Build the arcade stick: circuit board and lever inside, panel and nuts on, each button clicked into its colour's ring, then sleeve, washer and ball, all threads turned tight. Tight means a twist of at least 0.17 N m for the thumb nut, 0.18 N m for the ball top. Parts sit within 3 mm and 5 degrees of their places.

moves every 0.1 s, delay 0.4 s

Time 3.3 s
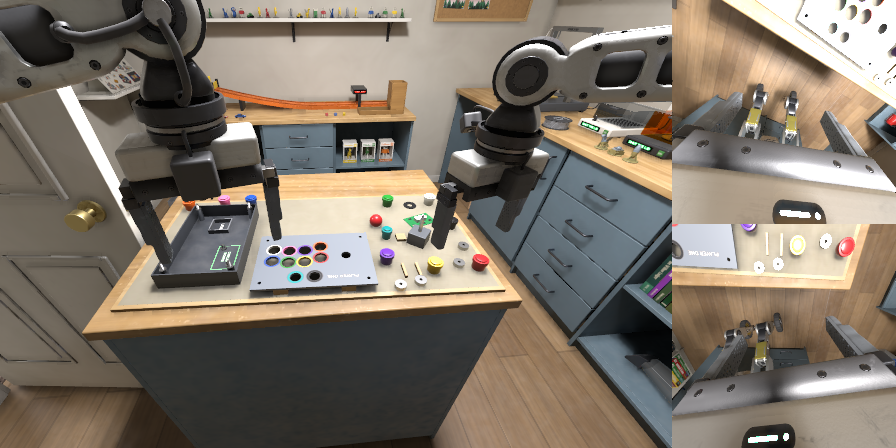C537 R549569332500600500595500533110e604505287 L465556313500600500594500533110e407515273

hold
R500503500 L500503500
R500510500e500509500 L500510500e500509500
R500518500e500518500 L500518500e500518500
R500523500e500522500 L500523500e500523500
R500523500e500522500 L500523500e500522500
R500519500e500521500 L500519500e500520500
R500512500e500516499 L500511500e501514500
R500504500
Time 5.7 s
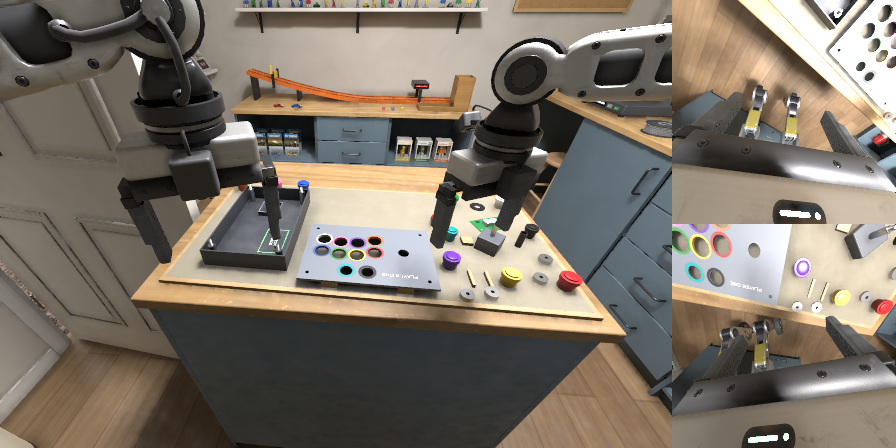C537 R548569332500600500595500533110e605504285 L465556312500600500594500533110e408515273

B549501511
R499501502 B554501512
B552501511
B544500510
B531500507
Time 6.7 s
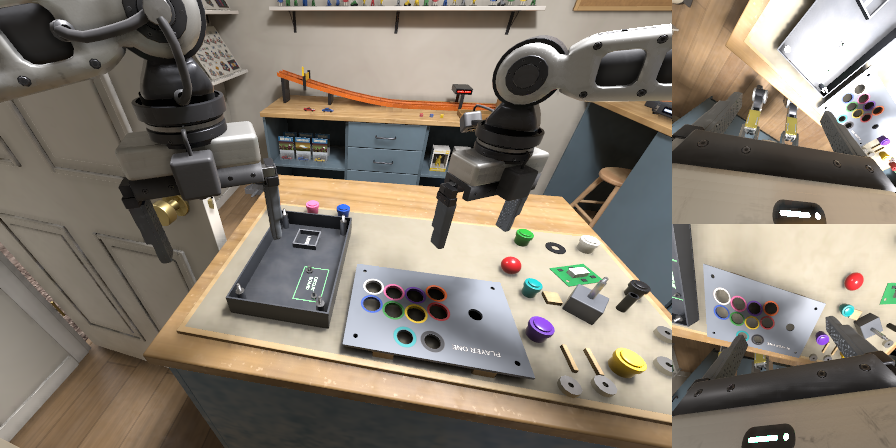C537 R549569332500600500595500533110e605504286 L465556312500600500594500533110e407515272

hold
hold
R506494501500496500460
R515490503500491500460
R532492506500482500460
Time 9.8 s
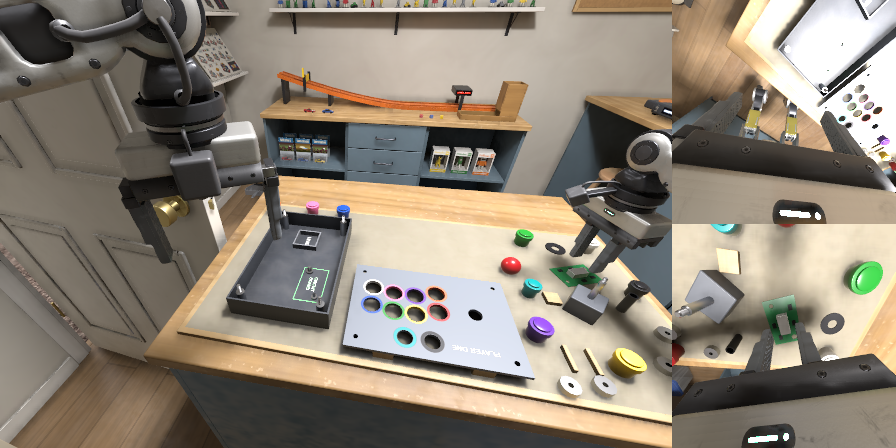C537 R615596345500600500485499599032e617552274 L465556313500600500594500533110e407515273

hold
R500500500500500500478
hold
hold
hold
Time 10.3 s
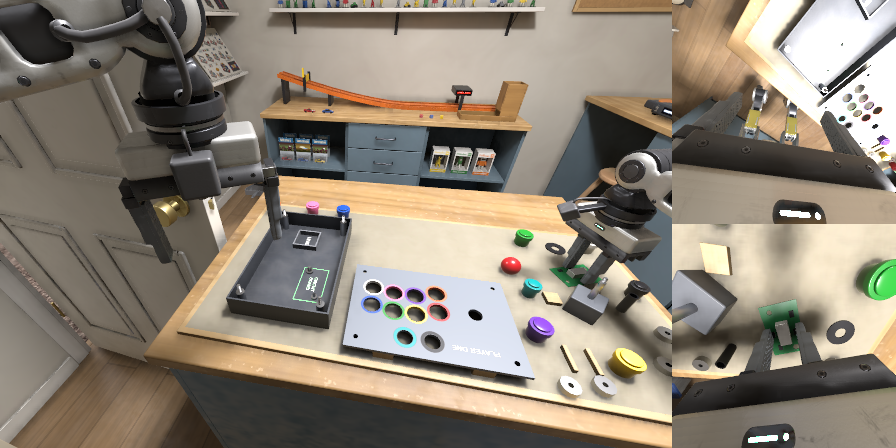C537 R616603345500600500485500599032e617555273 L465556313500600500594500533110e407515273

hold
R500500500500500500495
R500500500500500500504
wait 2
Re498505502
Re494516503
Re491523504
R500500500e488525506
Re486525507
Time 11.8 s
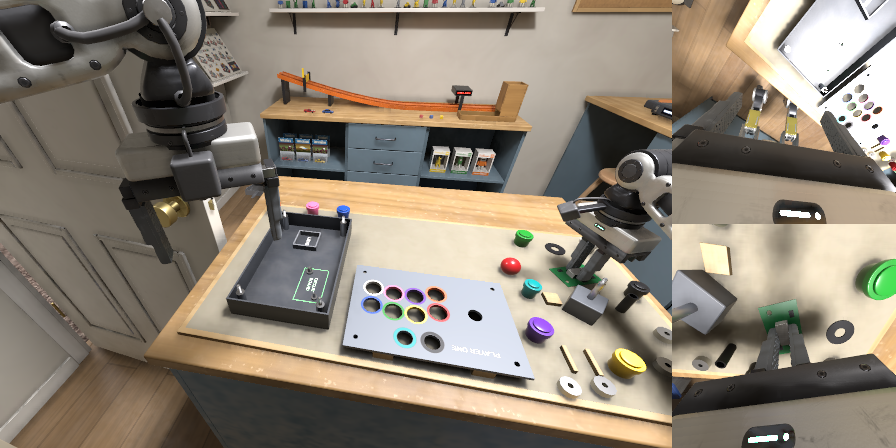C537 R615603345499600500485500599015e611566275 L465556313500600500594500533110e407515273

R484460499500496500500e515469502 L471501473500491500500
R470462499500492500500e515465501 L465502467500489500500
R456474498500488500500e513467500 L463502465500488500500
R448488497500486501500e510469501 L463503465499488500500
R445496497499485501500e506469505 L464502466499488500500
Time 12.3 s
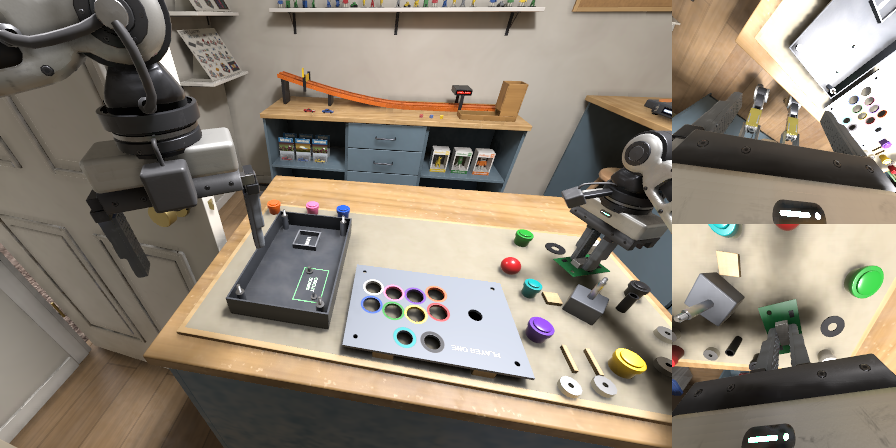C537 R613594345500600500483500599015e609568278 L459557307500600500592500539110e402516270

R445500497499485501500e499480511 L465502467500488500500
R445501497500485502500e491500517 L464502466499488500500
R443501498501485502500e485511522 L463502465499488500500
R443500498500484501500e481512526 L463503465500488500500
R443499497500484500500e478508528 L463503465500488500500
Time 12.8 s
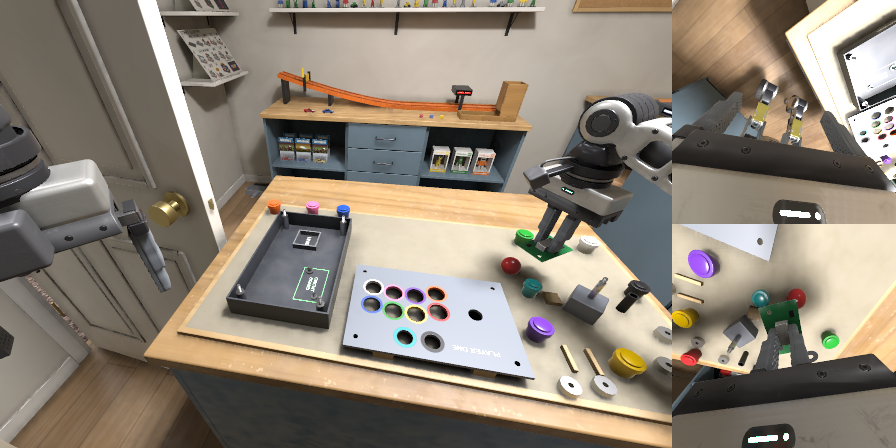C537 R589585344501600500461501592015e615550280 L439558289500600501581499559110e383518250

R443500497500485500500e476504529 L463502466499488501500
R444500497500485501500e474501529 L463502466499488501500
R444500498500485501500e472498529 L463502466499488500500
R444500497500484500500e469494529 L464502466500488500500
R444500497500484500500e469490527 L465503467500489500500
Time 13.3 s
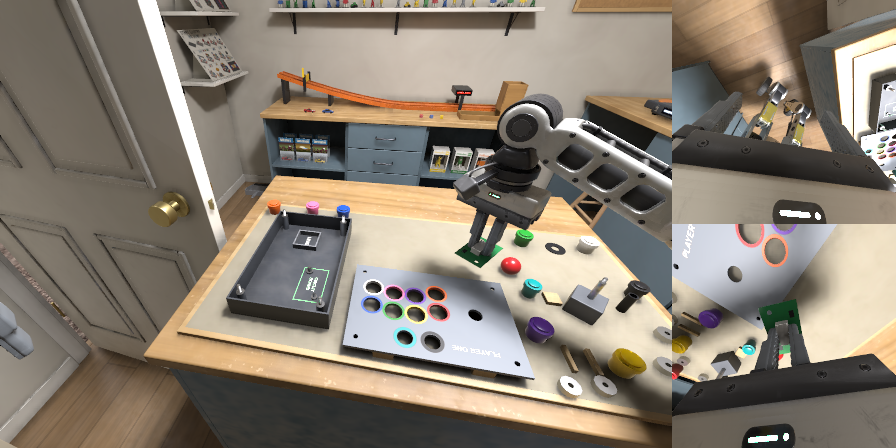C537 R561585343500600500438500579015e607553292 L421559272501600501567499574110e371524223

R445500497500485501500e466487526 L470502472499490500500
R445500497500485501500e465483524 L479501480499493501500
R444501498500485500500e461486522 L488501489500496501500
R444500497500485500500e456493519 L495500496
R445500497500485501500e452497516
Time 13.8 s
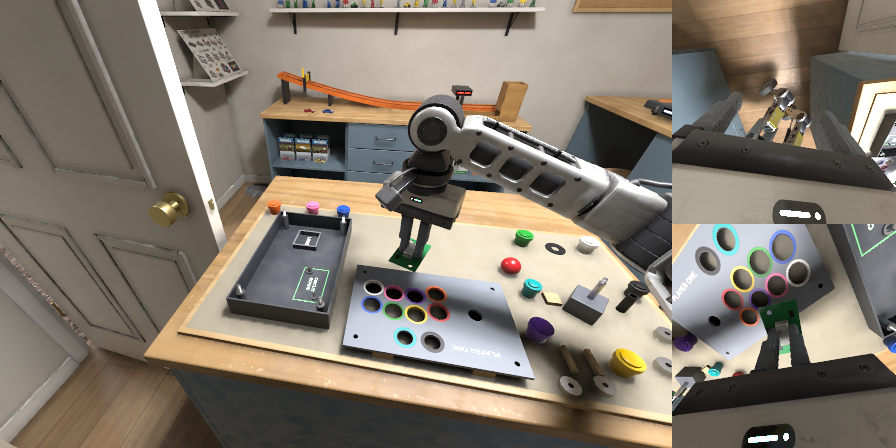C537 R528585341500600500416501555015e591551308 L400561252501600500547499588110e372533193

R447500498500485501500
R455502498500488500500
R472507498501493500500 L500500500
R488510499501496501500
R497507500
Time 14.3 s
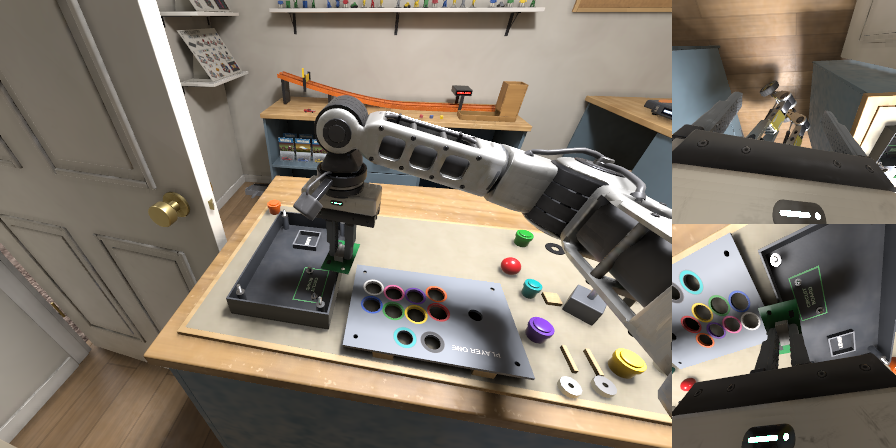C537 R500585340500600500405501532015e568545320 L395561247500600500543500591110e375536185

R499502500
hold
hold
hold
R500510500
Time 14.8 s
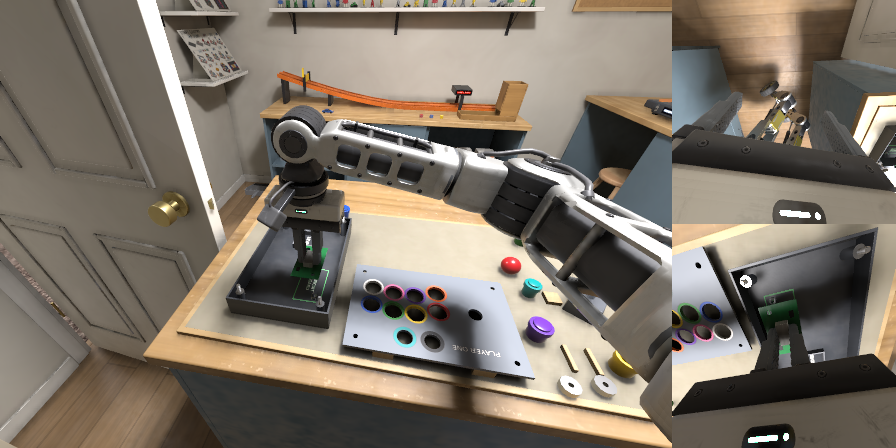C537 R487588339500600500402500519015e555546322 L395561247500600500543500590110e374536185

R500520499
R500525499
R500524500
R500520500500501500500
R501513500
R500507500
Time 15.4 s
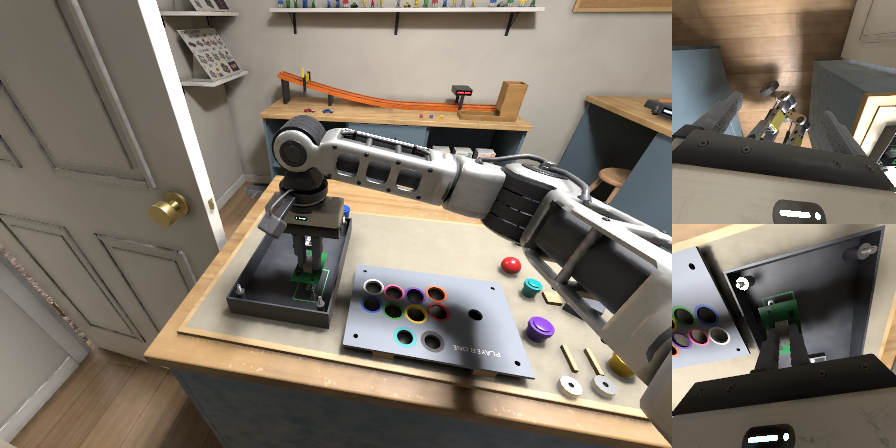C537 R486590339500600500402500519015e556548321 L395561247500600500543500590110e374536185

R500502500
hold
hold
R500501500500500500510
hold
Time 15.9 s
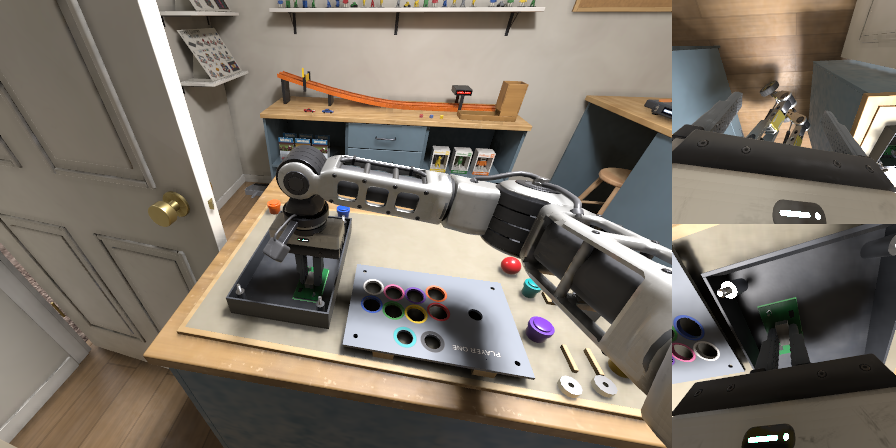C537 R487601339500600500402500520015e556552320 L395561247500600500543500590110e374536185

hold
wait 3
R500489500
R501477500
R507464499500501500500
R515458498500502500535e513478502
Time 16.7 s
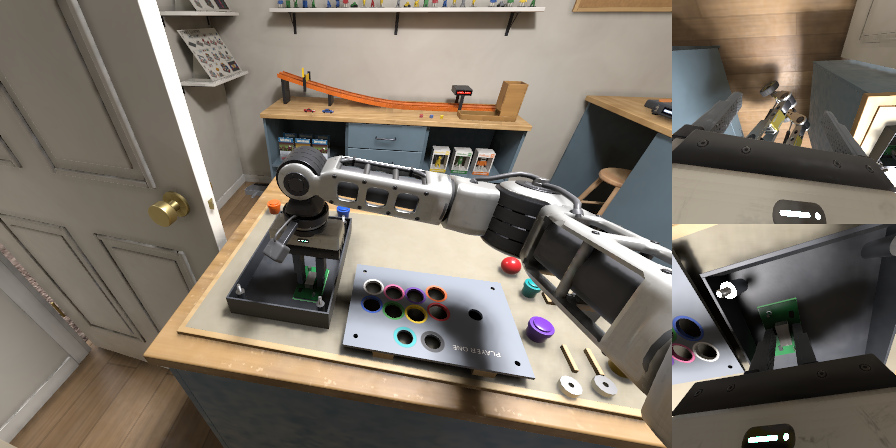C537 R487601339500600500402500520025e556553320 L395561247500600500543500590110e374536185

R528461497500504500500e525472500
R539470495500507500500e538478495
R547483495499508500500e543490490
R550492494499508500500e547495485
R552498494499509499500e547499481
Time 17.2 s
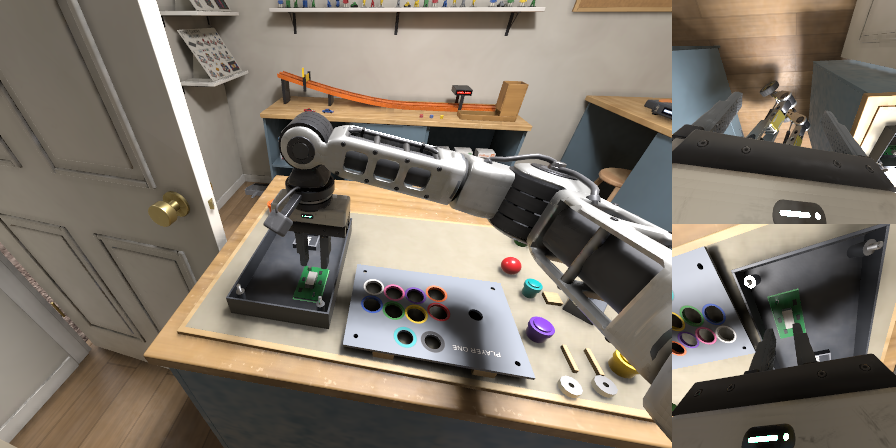C537 R489589339500600500402500521025e559546321 L395561247500600500543500590110e374535185

R553499494500509499500e546500477
R552500494500508500500e545500473
R552501494500508500500e544498469
R552501494499509499500
R552500494499509499500
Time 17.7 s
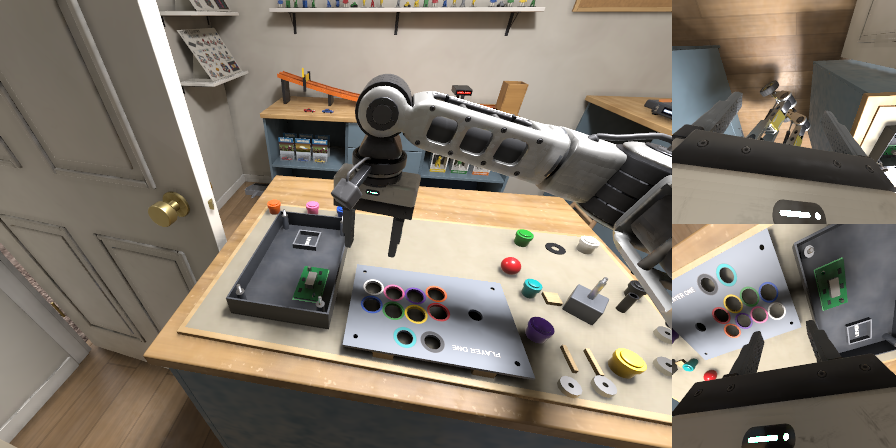C537 R515578336500600500406500535060e582540315 L395561247500600500543500590110e374536185

R552500494500508500500
R553500494500508500500
R552500494500509500500
R552500494500509500500
R552500494500509499500
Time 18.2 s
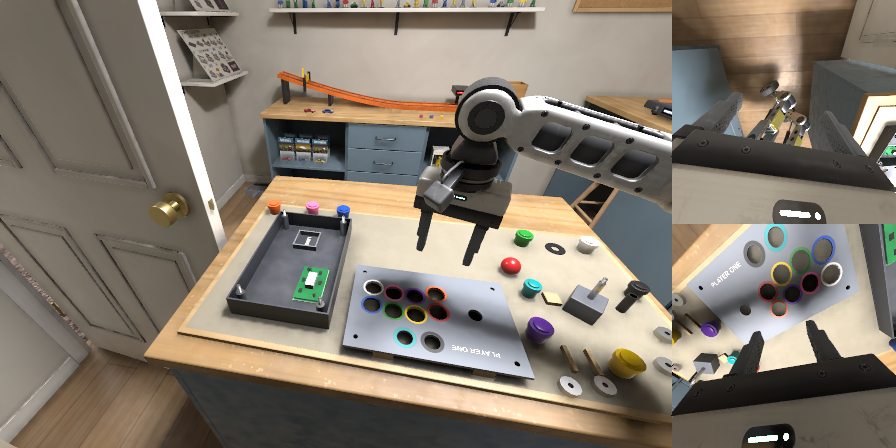C537 R543578332500600500413500550060e605539298 L395561247500600500543500590110e374536185

R553500494500508499500
R553500494499508500500
R552500494500509500500
R549500494500508499500
R544501495500507499500
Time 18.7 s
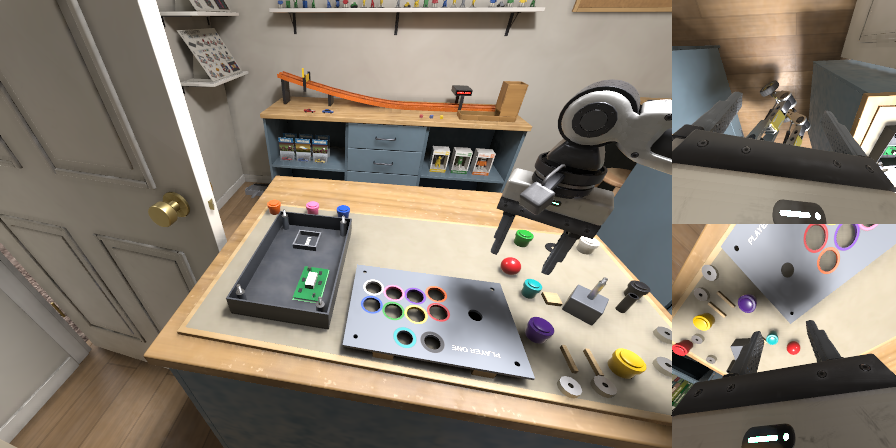C537 R569578329499600500422499562060e619534274 L395561247500600500543500590110e374536185

R530506497500505500500e502500486
R515509499500503500500
R505507500
hold
hold
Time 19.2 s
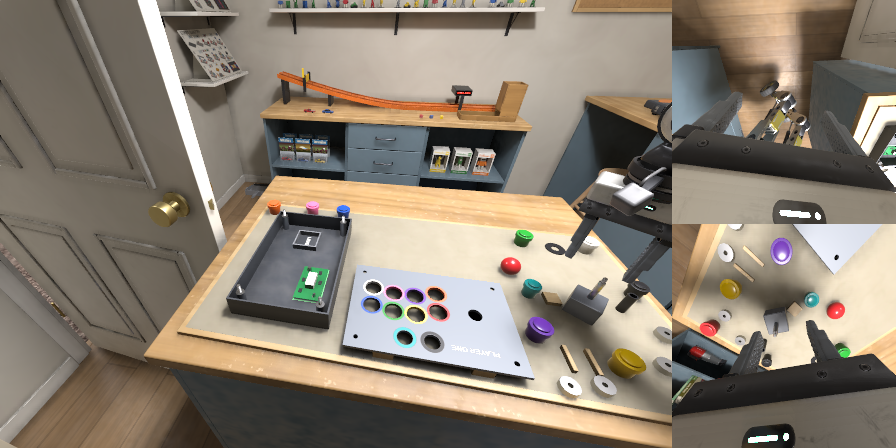C537 R599578325500600500433500574060e623530257 L395561247500600500543500590110e374536185

hold
hold
R500509500500499500500
R500519500
R501526500500498500500
R501528499
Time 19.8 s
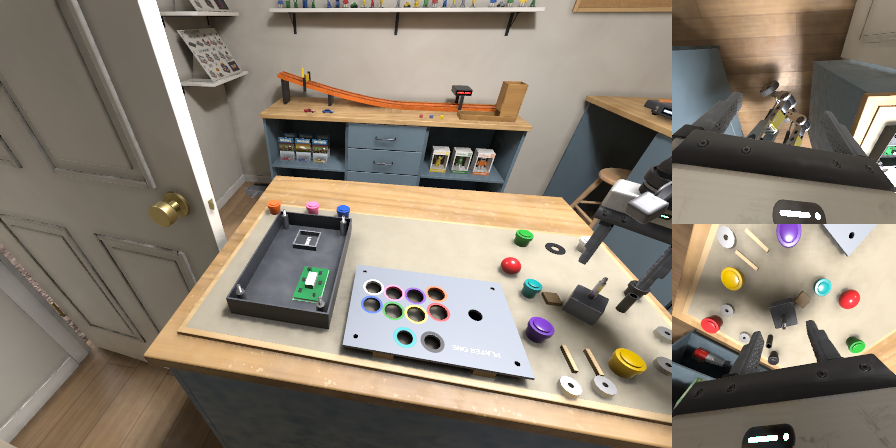C537 R603581325500600500435500576060e623530256 L395561247500600500543500590110e374536185

R500527499
R500524500
R500519500
R500512500
R500505500
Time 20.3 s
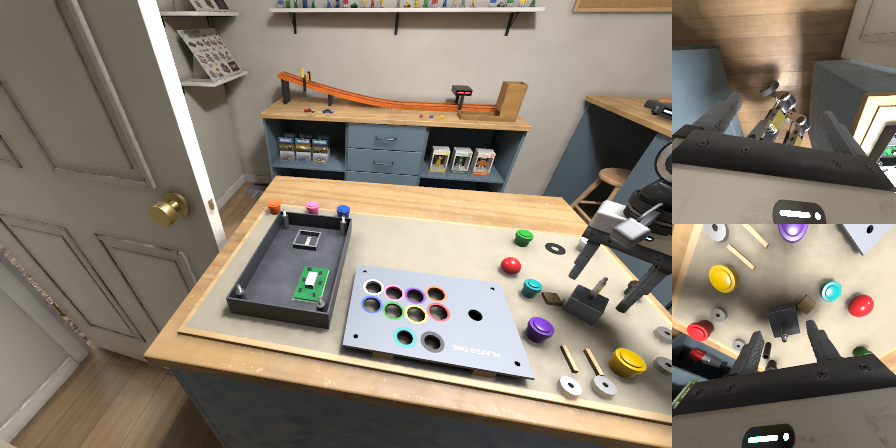C537 R603591325500600500433500575060e623530256 L395561247500600500543500590110e374536185

hold
R500500500
R500500500500500500477
hold
hold
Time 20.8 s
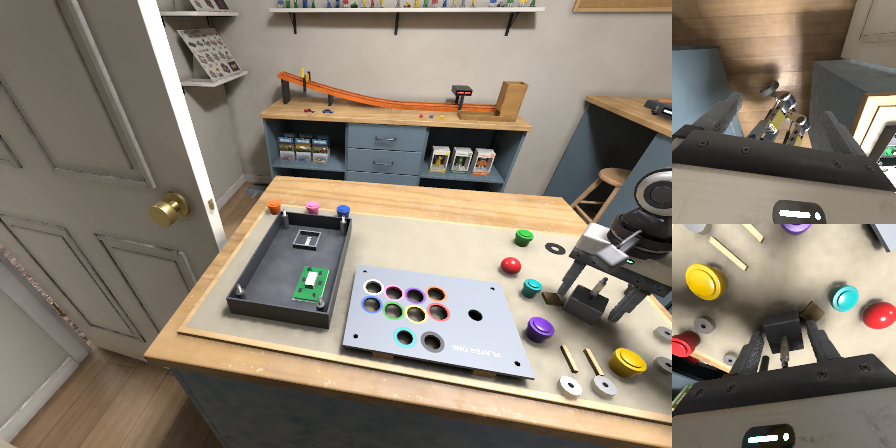C537 R603600325500600500433500575060e623530257 L395561247500600500543500590110e374536185

hold
hold
R500500500500500500493
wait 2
R500489500
R497476501
R488463504500502500500
R478457508500505500500
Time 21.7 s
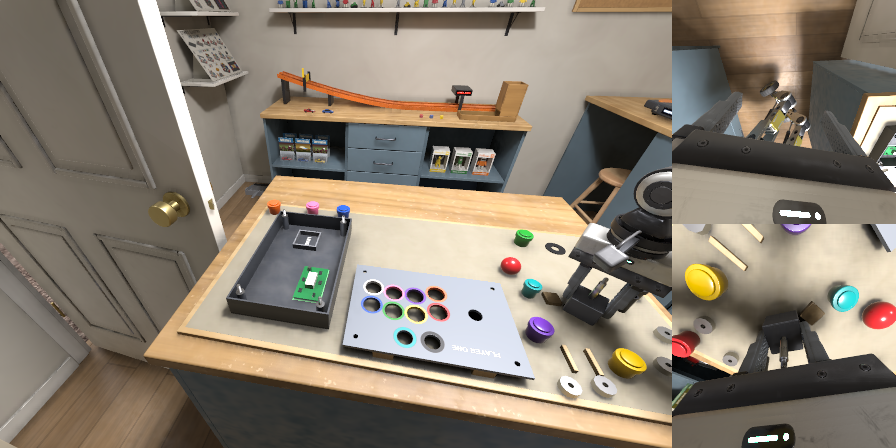C537 R603600325500600500433500575043e623530257 L395561247500600500543500590110e374536185

R465467513500508500500
R454481517500510500500
R448492519500511500500
R447497520500511500500
R447500519500512500500
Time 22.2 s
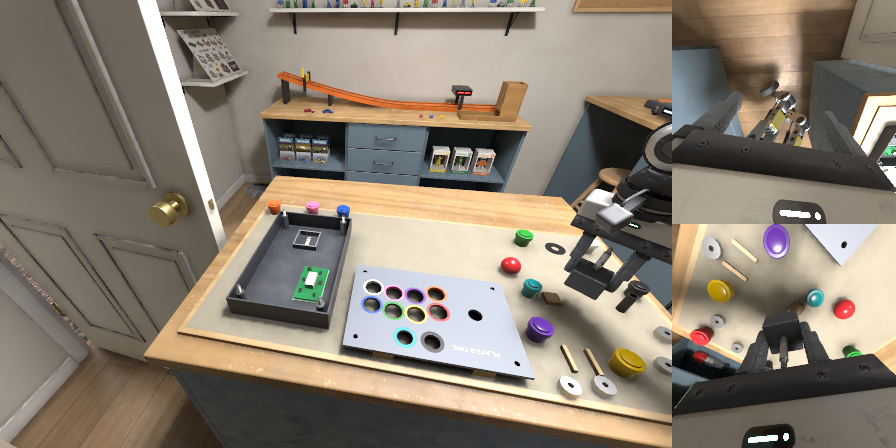C537 R598586327500600500436500577043e623530258 L395561247500600500543500590110e374536185

R448500519500512500500
R448500519500512501500e473510544
R447500520500512501500e470505542
R447499519501511500500e467505539
R447499519501511500500
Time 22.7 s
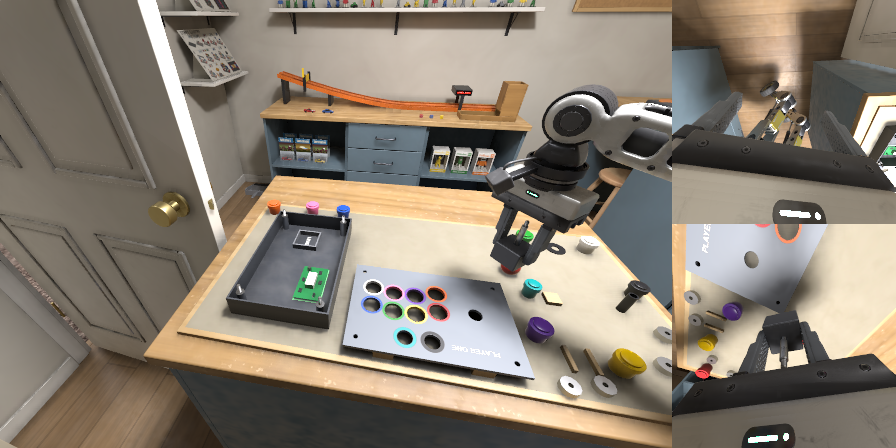C537 R571581337500600500453500588043e616536281 L395561247500600500543500590110e374536185

R447500519500512500500
R448500519500512500500
R448500519501511500500
R447499519501511501500
R447499519501512501500
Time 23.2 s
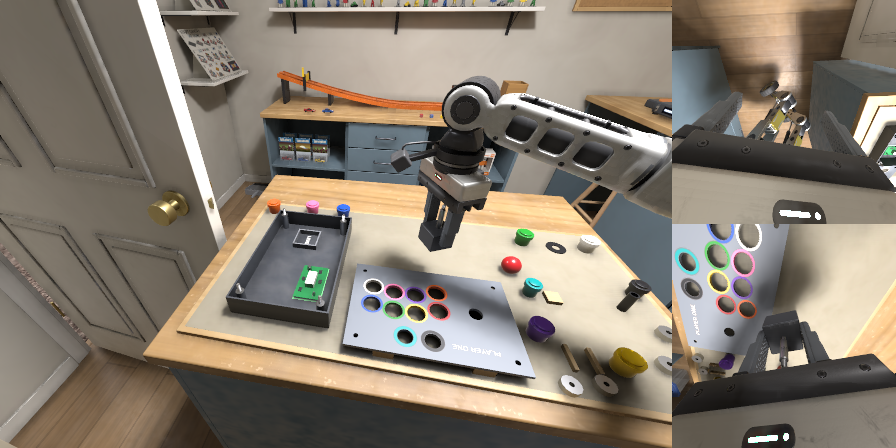C537 R540580348500600500475500597043e598540304 L395560247500600500543500590110e374535185

R448499519500512500500
R448499519500511500500
R448499519501511500500
R449500519501511500500
R454501518501510501500
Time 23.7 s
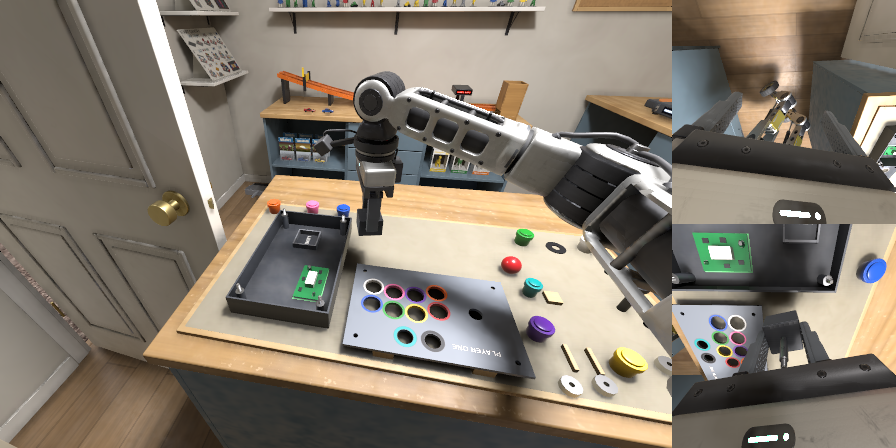C537 R514580358500600500495500600043e572541319 L395560247500600500543500590110e374535185

R469505512501507501500
R485509507
R495507504
R499502501500501500500
R500500500
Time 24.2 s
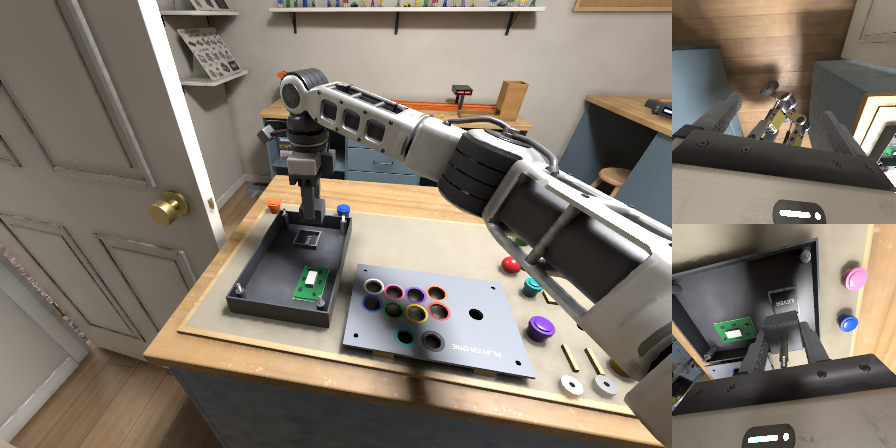C537 R485581368500600499517501599043e541538322 L395560247500600500543500590110e374535185

hold
hold
hold
hold
hold
hold
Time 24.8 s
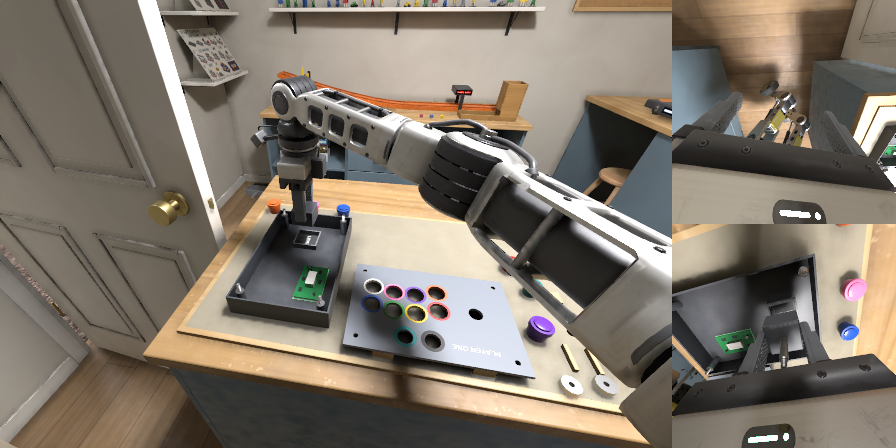C537 R482583370500600500520500598043e535538321 L395560247500600500543500590110e374535185

R501499499
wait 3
R500507500500499500500e502499500
R500515500
R501520500
R501522500
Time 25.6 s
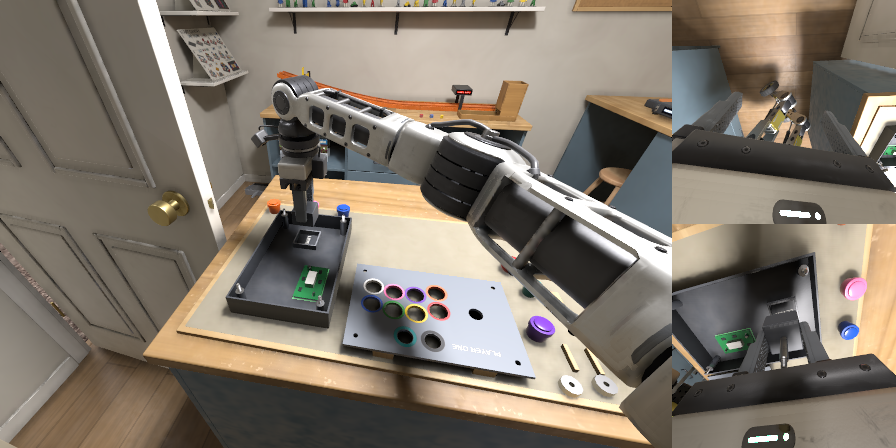C537 R482583369500600500519500598043e535538321 L395560247500600500543500590110e374535185

R500520500
R500518500
R500513500
R500511500
hold
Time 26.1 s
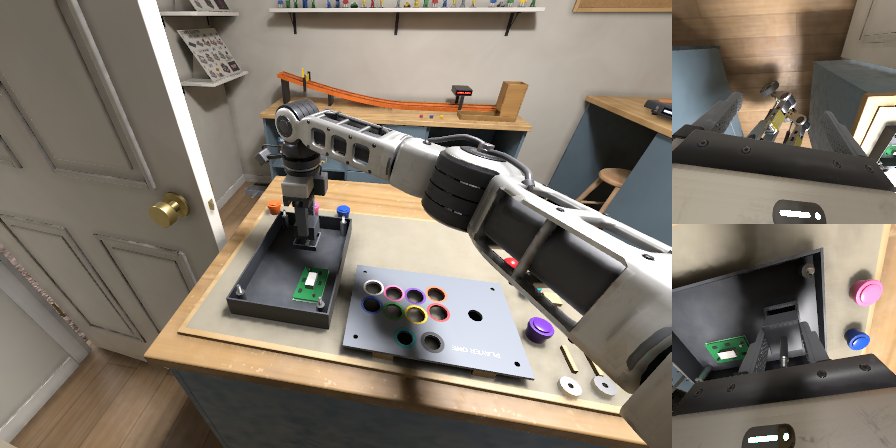C537 R483593369500600500519500598043e536542321 L395561247500600500543500590110e374536185

hold
hold
R501510500500499501500
hold
hold
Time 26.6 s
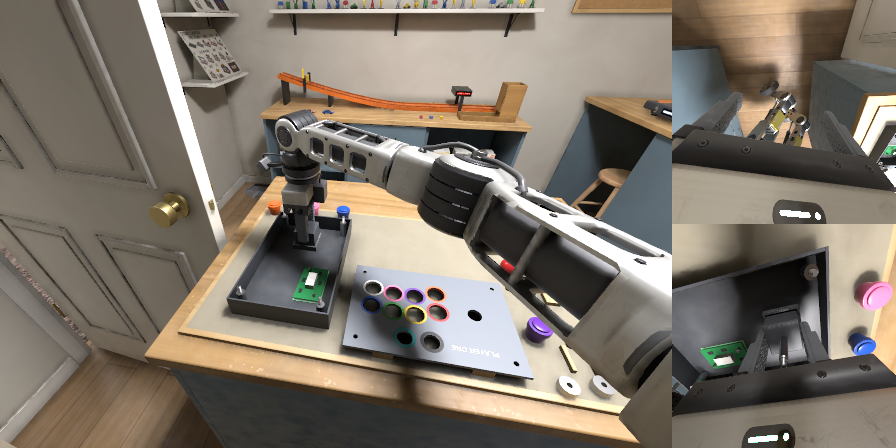C536 R482596370501600500519500598044e535544321 L395561247500600500543500590110e374536185

R501502500
R501493500
R501478500
R500467499
R501472499
